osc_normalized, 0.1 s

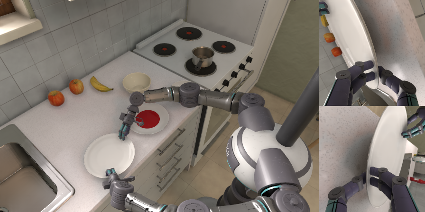R 505 -149 50, 31 74 -59, 22 55 81, 0, tips 0 -8 95, 8 1 95, -8 0 95. L 529 13 49, 46 -66 -59, -4 65 -76, 0, tips 0 10 95, 8 -3 95, -8 1 93. Camera 324 386 812, 3 -69 -72, -100 -4 -1

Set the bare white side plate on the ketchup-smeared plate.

[0.000, -0.002, 0.004, 0.000, 0.000, 0.000, 1.00, 0.000, 0.000, 0.000, 0.000, 0.000, 0.000, 0.000, 0.000, 0.000, -0.002, -0.001, 0.004, 0.000, 0.000, 0.000, 1.00, 0.000, 0.000, 0.000, 0.000, 0.000, 0.000, 0.000, 0.000, 0.000]
